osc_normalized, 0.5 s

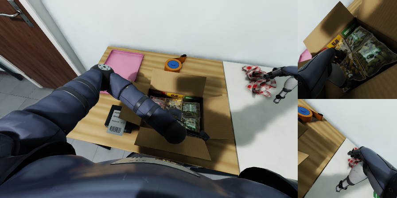R 450 -449 218, 0 0 -100, 100 0 0, 96, tips 15 -12 123, 21 106 124, 4 106 125, -13 107 122, -28 104 102. L 321 -90 40, 0 0 -100, -99 14 0, 70, tips 15 -4 124, 21 -89 126, 4 -89 125, -13 -86 122, -27 -87 109. Base. Head 7 60. Camera 116 8 607, 50 6 -87, 12 -99 0

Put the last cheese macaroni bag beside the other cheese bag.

[0.000, 0.000, 0.000, 0.000, 0.000, 0.000, -1.00, 0.000, 0.000, 0.000, 0.000, 0.000, 0.000, 0.000, 0.000, 0.000, 0.000, 0.000, 0.000, 0.000, 0.000, 0.000, 0.061, 0.084, 0.459, 0.000, 0.000, 0.000, -0.81, 0.002, 0.030, 0.000, 0.000, -0.021, 0.000, 0.000, -0.027, 0.000, 0.002, -0.034, 0.001, -0.001, -0.032, -0.010, 0.000, 0.000, 0.000, 0.000, 0.000]
